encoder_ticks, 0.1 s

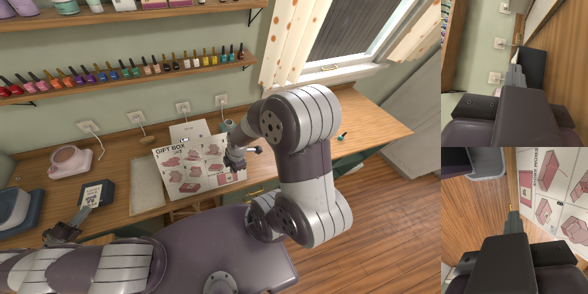R joints -4 -12 43 122 1 28 -91, 294 -172 202, 0 0 -100, 100 8 0, 0. L joints 74 95 -1 59 -112 -97 -63, 366 500 79, 77 -63 -6, -7 1 -100, 0. Torso joints 812. Base. Camera 10 -20 818, 55 -18 -81, -31 -95 0
2008,1912,2534,3433,2054,2362,1008,0,2886,3123,2033,2725,774,945,1332,0,812,0,0,2048

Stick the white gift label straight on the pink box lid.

2008,1912,2534,3433,2054,2362,1007,0,2886,3108,2037,2740,774,947,1329,0,812,0,0,2048
